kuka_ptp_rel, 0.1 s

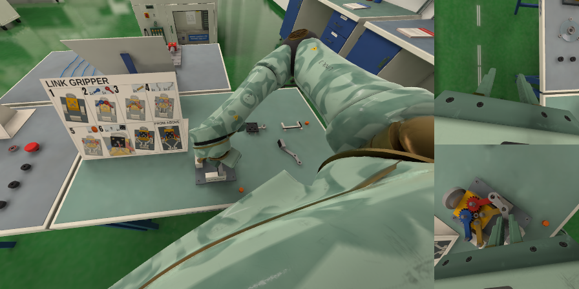R joints 94 34 -112 138 -152 120 133, 309 -185 90, 14 -33 -93, -92 -40 0, 11. L joints 106 119 -89 126 -144 103 26, 279 596 231, 29 36 -89, 79 -61 1, 44. Torso joints 354. Base. Camera 120 -37 528, 47 -29 -83, -52 -85 0

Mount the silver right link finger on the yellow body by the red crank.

R: PTP_REL {A1 -0.24, A2 0.49, A3 0.09, A4 0.11, A5 -0.37, A6 -0.26, A7 0.38}
R: GRIP(0.0)
L: PTP_REL {A1 0.00, A2 0.03, A3 0.03, A4 0.05, A5 0.00, A6 0.03, A7 0.00}
